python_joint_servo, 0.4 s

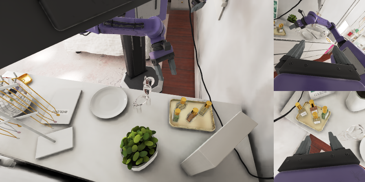R joints 114 52 69 108 48 79 43, 605 -218 145, 60 -5 -80, -7 -100 1, 61. L joints 145 95 45 141 154 45 -60, 348 107 291, 10 -99 -7, -93 -11 35, 94. Torso joints 664. Camera 918 -541 619, -53 27 -80, 53 85 -7
right.servo_j([1.998, 0.909, 1.209, 1.891, 0.838, 1.373, 0.752])
right.gripper.move(0.061)
left.servo_j([2.524, 1.664, 0.792, 2.457, 2.693, 0.793, -1.056])
left.gripper.move(0.094)
torso.move(0.664)

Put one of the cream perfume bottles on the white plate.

right.servo_j([1.883, 0.720, 1.231, 1.551, 0.933, 1.279, 0.682])
left.servo_j([2.524, 1.666, 0.792, 2.458, 2.693, 0.794, -1.057])
